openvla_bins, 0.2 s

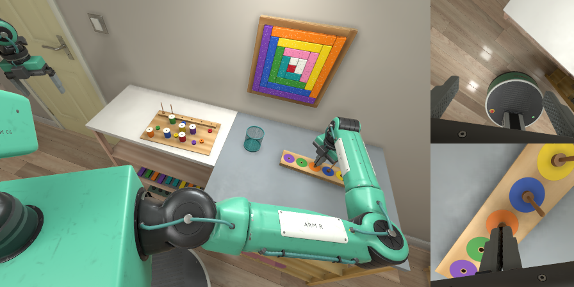R 436 78 839, -2 63 78, 41 72 -56, 3. L -634 -195 733, -2 63 77, 98 -12 13, 110. Base. Camera 753, 2 -63 -77

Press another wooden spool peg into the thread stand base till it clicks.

128 131 133 128 128 128 0 128 128 128 128 128 128 255 128 128 128
